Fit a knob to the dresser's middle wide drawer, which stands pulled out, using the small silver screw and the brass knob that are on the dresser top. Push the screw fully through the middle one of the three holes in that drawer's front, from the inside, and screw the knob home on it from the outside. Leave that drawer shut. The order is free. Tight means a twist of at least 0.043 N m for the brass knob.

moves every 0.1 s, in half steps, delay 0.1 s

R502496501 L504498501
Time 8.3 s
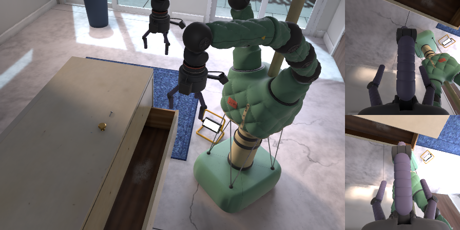C543 R492650517500600500444500583102e556578576 L519644414500600500444500583102e596600454

R502502501 L504502501
R502516501e495520496 L504516501e494524498
R502536501e495538496 L504536501e494542498
R502552501e495554496 L502552501e494558498
R502556501e495560496 L502558501e494562498
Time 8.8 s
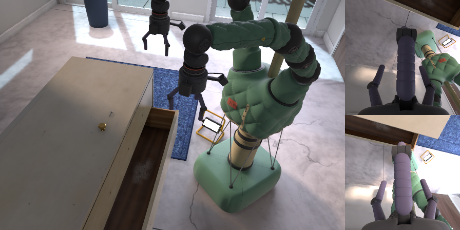C543 R492653517500600500444500583102e556580576 L519647414500600500444500583102e596601454

R502550501e497558497 L502550501e494564500
R504534501e497548497 L504534501e492554500
Le492536500
hold
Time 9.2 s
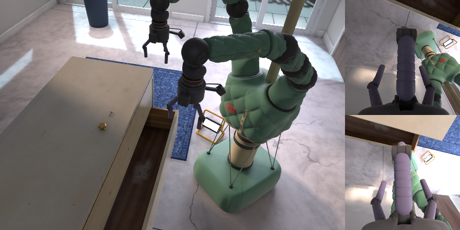C543 R492662517500600500444500583102e556590576 L519656414500600500444500583102e596612454

hold
hold
hold
R486508479493514502495 L493526515499502502494
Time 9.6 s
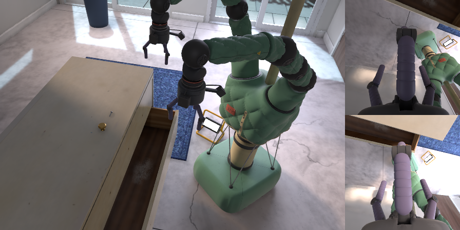C543 R492662517500600500444500583102e556590576 L519656414500600500444500583102e596612454

R468516454487530502487 L484556531499506502483
R449528423478550504500 L472592550501508504500
R434536402472562504479 L462616561500510506473
R424540388467572504500 L457632570502512507500
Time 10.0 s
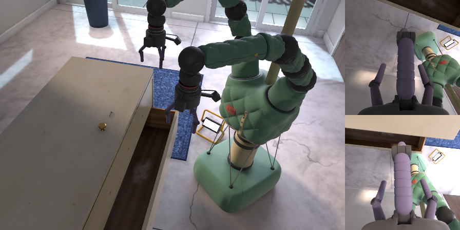C543 R485666507498600491464508593098e551593571 L515669420498600500447499585080e597610455

R419540383465576506475 L456638574500514508484
R418542380465578506500 L455640576500514508500
R419542378464576508495 L456640574500514508485
R417542378464576508500 L456640574501512509500
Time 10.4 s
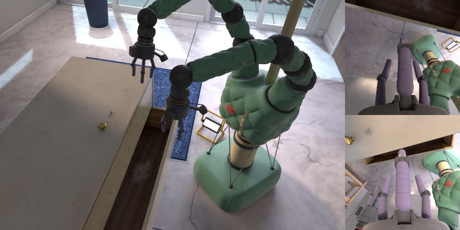C543 R471673488488596476505525597068e543601561 L507692432495600500454497589056e593613457

R417540378464574508495 L453642575501512509486
R417540378466572508500 L453642575501512509500
R416540379467570506500 L453642575501514509487
R418540380468568507500 L456642574500514508500
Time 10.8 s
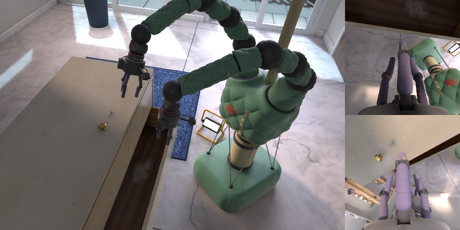C543 R458680469473590467540542581063e537611549 L500715444491600502461495592035e585621459

R421540383468564507497 L457644570500514508492
R431534399475554507500 L459642563500510506500
R444526418479544506500 L465638550500508506500
R466514449486528504500 L473626533
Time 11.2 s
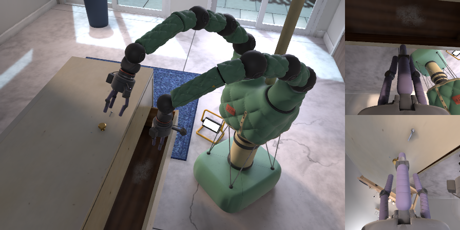C543 R445687452460585465562553558060e532626535 L493738455488599502467494594027e576634463

L481614521
R497496491 L486604510499502502500
L489598507
L491594503
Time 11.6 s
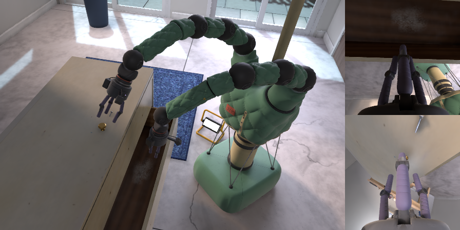C543 R443688449457583465565556552060e532629532 L490755457487599503468493595027e572644464

L493584502
L496558501
hold
hold
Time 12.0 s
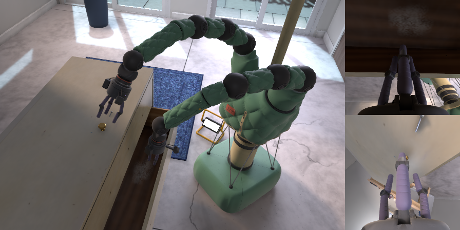C543 R443688448457583465565556552060e532630532 L488768458487599503468493595027e568656464

hold
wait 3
R505494504 L504494501
hold
L504494501
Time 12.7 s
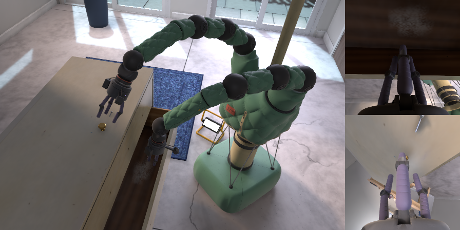C543 R443688449457583465564556552060e532629532 L488768458486599502468493595027e568657464

R504494501
hold
hold
L520496498
L537496495
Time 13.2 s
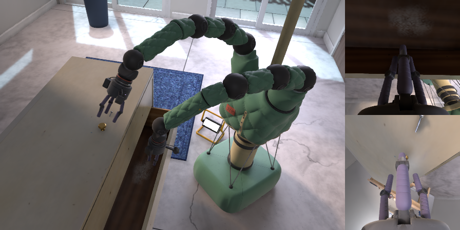C543 R443687449457583465564556552060e532629532 L488768458486599502468493595027e568657464

L554496490
L562496488
L571496487
L586498485501500498500
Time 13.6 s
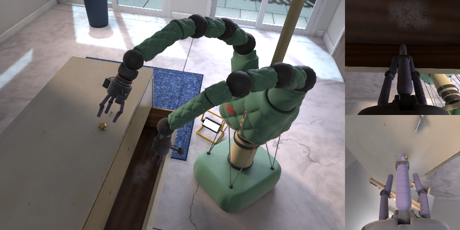C543 R443687449457583465564556552060e532629532 L494768456485599502468493595027e571652461

L593498483
L595498484
L593498483
L593498483
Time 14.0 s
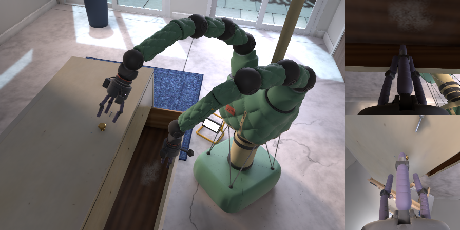C543 R443687449457583465564556552060e532629532 L508768454485599502468493595026e579643455

L591498484
L586498485
L564498489
L540494494
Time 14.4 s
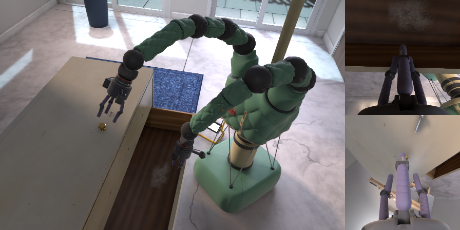C543 R443687449457583465564556552060e532629532 L521768451485599502468493595026e585638451

L513474498
L500446500501500498503
L492416498
R504496501 L490396491500500500509
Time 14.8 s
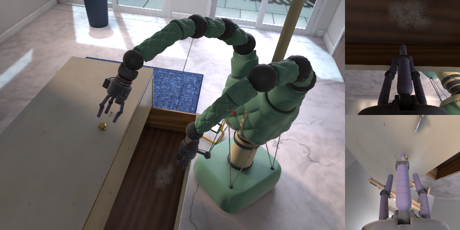C543 R443687449457583465564556552060e532629532 L524764450486599503468493595027e588633451

L492380479
L498366468500500500508
L502356459
L505350458500500500508
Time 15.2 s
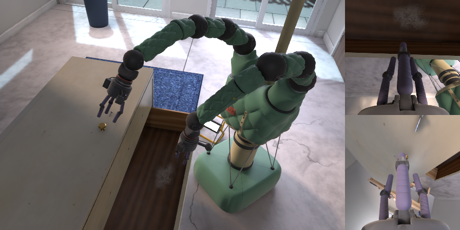C543 R443688448457583465564556552060e532629532 L522745447486599502468493595044e595621452

L506350456
L506348456501500498508
L506352456
L506356456501500498505
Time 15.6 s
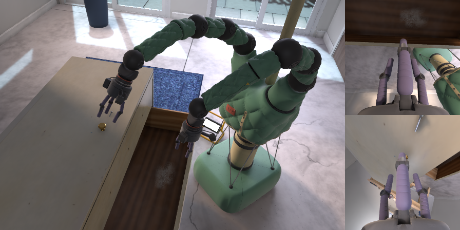C543 R443687448457583465564556552060e532629532 L523721440486599502468493595058e604609453

L506376462
L505398470
L503434482
hold
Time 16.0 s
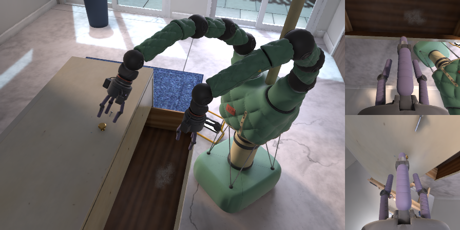C543 R443687448457583465564556552060e532629532 L523702433486599502468493595062e609604454

hold
hold
hold
R493516496500500500485
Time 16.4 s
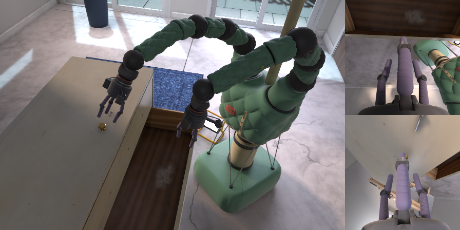C543 R443688448457583465564556552060e532629532 L524699433487599503468493595062e609604454

R483536488499502502482
R478548485
R480546483499500502481
R481536486500500500500
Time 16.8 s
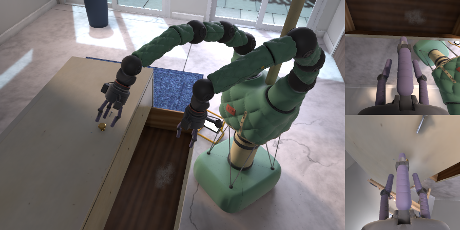C543 R441693446456583465565556552053e531634529 L523699433487599503468493595062e609604454

R485530489
R490520493
hold
hold
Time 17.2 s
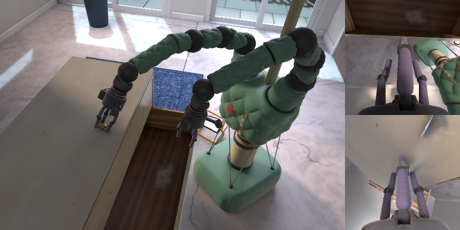C543 R438698444457583465565556552041e529643525 L524699433487599503468493595062e609604454

R503500503499500502460
hold
hold
hold
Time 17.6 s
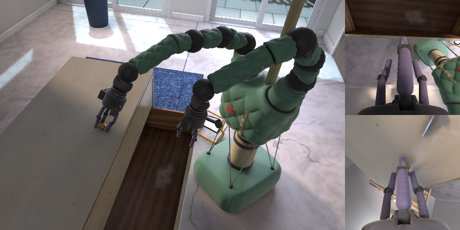C543 R438698444456583465564556552034e529643525 L524699433487599503468493594062e609604454

hold
hold
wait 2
R512486514
R523472528500496500500
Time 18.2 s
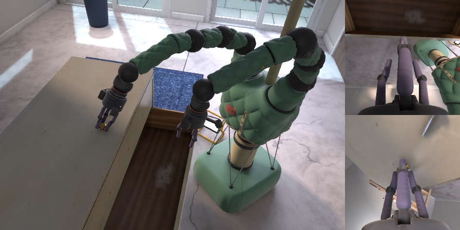C543 R438698444456583465564556552030e529643525 L524699433487599503468493594062e609604454

R533470554500488500500
R541472578500480500500
R548486601501472498500
R551494610499468497500
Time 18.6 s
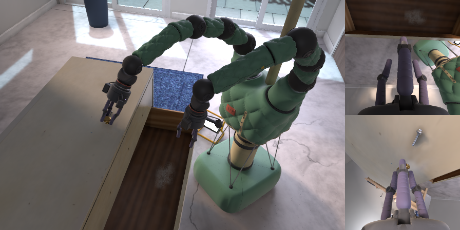C543 R444695455459583461559556558030e531627538 L524699433487599503468493595062e609604454

R551496617499466497500
R551496617501466498500
R551496617501466498500
R551496617501466498500
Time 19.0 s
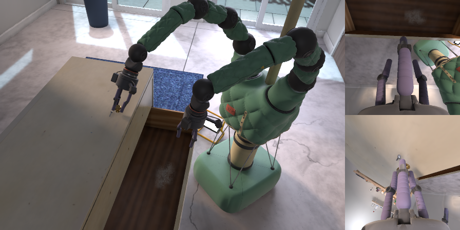C543 R451695471466583455549556566030e533616552 L524699433487599503468493594062e609604454

R551496617500466500500
R551496617500466500500
R551496617500466500500
R549498612501466498500
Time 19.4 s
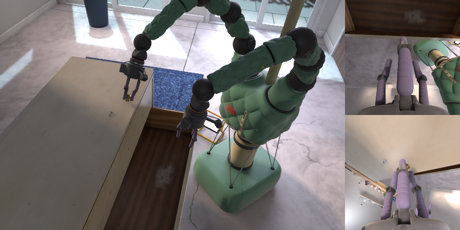C543 R460695492476583449535556575030e538607571 L523699433487599503468493595062e609604454

R542504595501470498500
R532510571501478498500
R520510542500486500500
hold
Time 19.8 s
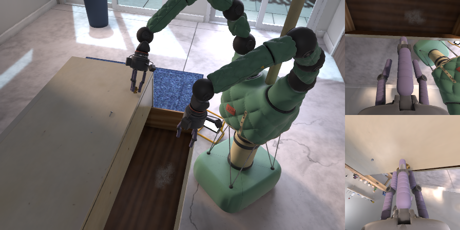C543 R466696505484583446524556579030e541604579 L523699433487599503468493594062e609604454

hold
hold
hold
R502502501
R502510501501500498511
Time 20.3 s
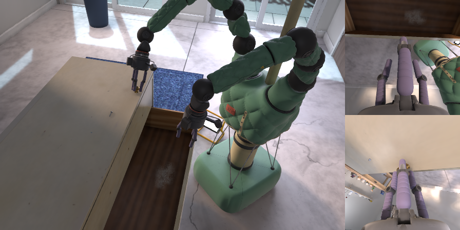C543 R466697506484583446523556579030e541604579 L523699433487599503468493595062e609604454

hold
R502506501
hold
hold
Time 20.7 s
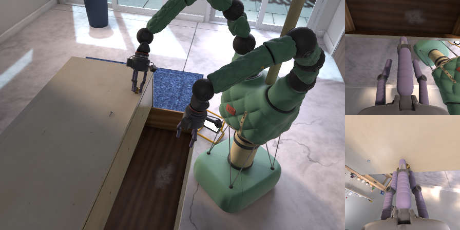C543 R466698506485583446524556579036e540605579 L523699433487599503468493595062e609604454

hold
hold
hold
R505480510500500500505
R507460517
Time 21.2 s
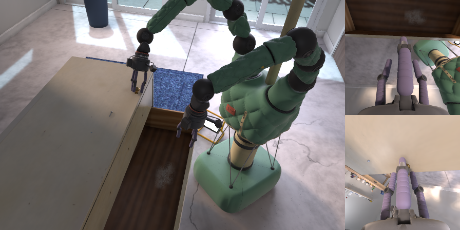C543 R466698506485583446524556579043e541605579 L523699433487599503468493594062e609604454

R505436516501498503500
R497424501503498503500
R477442459511494504500
R455470417519490506500
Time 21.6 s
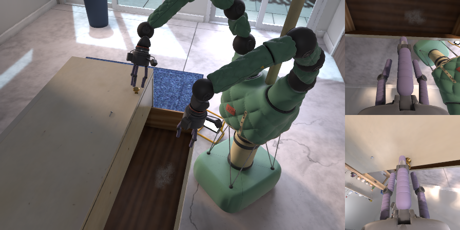C543 R466689507485583447523555580046e544601580 L524699433487599503468493595062e609604454

R438494384527486508500
R431506372529484509500
R432506376529484509500
R437506382524486510500
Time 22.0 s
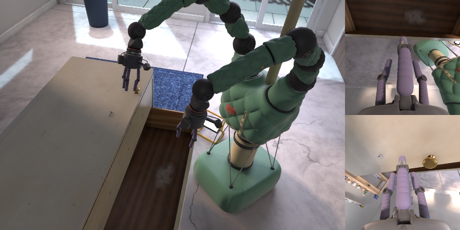C543 R456688490486590458514544589046e533612562 L523699433487599502468493595062e609604454

R443506394522488509500
R452506407518490508500
R465504432515492507500
R481502460
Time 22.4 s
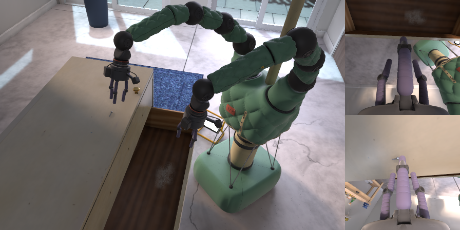C543 R447689475485593467507534594046e527624546 L523699433487599502468493595062e609604454

R493498483
hold
hold
hold
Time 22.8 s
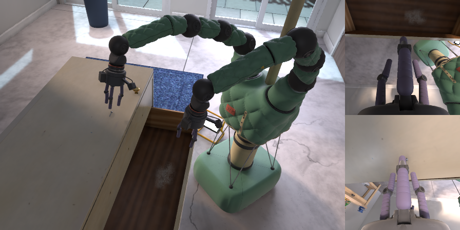C543 R444690469484594471504530595046e526632539 L524699433487599503468493595062e609604454

R499516496502508501481
R497534491502514501471
R496546486504516499500
R494546486503514499500
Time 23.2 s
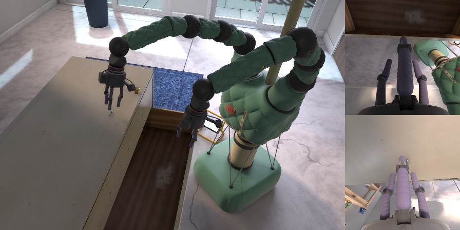C543 R444693468483594472509530595046e525635537 L524699433487599503468493594062e609604454

R495538490502510501500
R496530492
R499518497
hold
